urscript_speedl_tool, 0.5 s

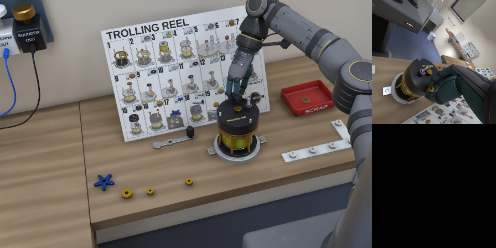R 93 695 797, 0 100 0, -63 -1 -77, 12, tips 12 27 104, 20 51 105, 5 51 105. Base. Camera 1658, -4 70 71, 100 6 0

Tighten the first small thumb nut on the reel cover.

speedl(in_tool([0.000, 0.000, 0.001, 0.01, 0.00, 1.59]), a=5)
rq_move(255)
set_thumb([0.001, 0.007, -0.004])
set_index([0.000, -0.003, -0.001])
set_middle([-0.001, -0.004, -0.001])
set_base([0.000, 0.000, 0.000])
